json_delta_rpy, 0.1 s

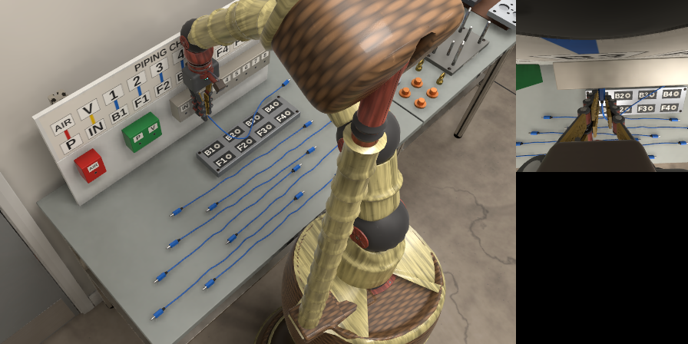R 639 116 163, 0 0 -100, 24 -97 0, 12. Base. Camera -272 497 1287, 48 -30 -83, -50 -86 2

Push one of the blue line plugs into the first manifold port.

{"arm": {"position": {"x": 2.8, "y": 0.8, "z": 0.3}, "rotation": {"roll": 0.1, "pitch": -0.1, "yaw": 0.1}, "grip": 0.00}}
